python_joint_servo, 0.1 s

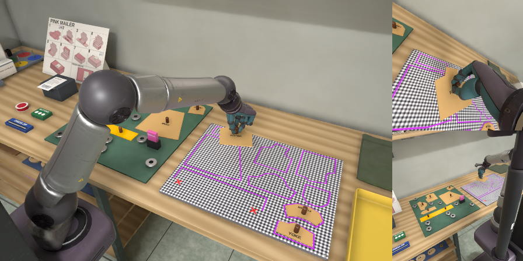R joints 63 34 42 86 -22 33 -1, 575 -282 139, 0 2 -100, 96 -28 -1, 4, tips 15 36 124, 24 53 126, 6 57 125, -10 43 56, -22 42 51. Torso joints 563. Base. Camera -182 -523 746, 70 36 -61, 45 -89 -1
arm.servo_j([1.098, 0.585, 0.741, 1.505, -0.382, 0.571, -0.019])
arm.gripper.move(0.004)
arm.move_thumb(0.015, 0.036, 0.124)
arm.move_index(0.024, 0.053, 0.126)
arm.move_middle(0.006, 0.057, 0.125)
arm.move_ring(-0.010, 0.043, 0.056)
arm.move_little(-0.022, 0.042, 0.051)
torso.move(0.563)
base.move(0.000, 0.000, 0.000)

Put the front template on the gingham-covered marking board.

arm.servo_j([0.909, 0.724, 0.515, 1.243, -0.498, 0.626, 0.235])
arm.gripper.move(0.000)
arm.move_thumb(0.017, 0.049, 0.120)
arm.move_index(0.022, 0.046, 0.123)
arm.move_middle(0.006, 0.049, 0.121)
arm.move_ring(-0.010, 0.044, 0.055)
arm.move_little(-0.021, 0.042, 0.051)
